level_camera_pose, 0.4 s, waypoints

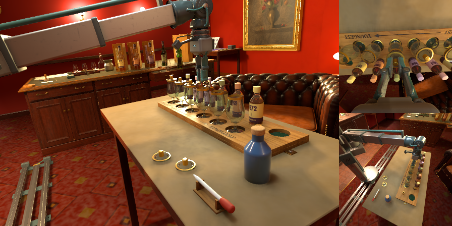R 106 137 804, 0 100 1, -44 -1 90, 13. Base. Camera 309, -3 31 95, 100 9 0
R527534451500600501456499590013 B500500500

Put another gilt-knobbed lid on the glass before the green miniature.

R527539451500600500456500590000
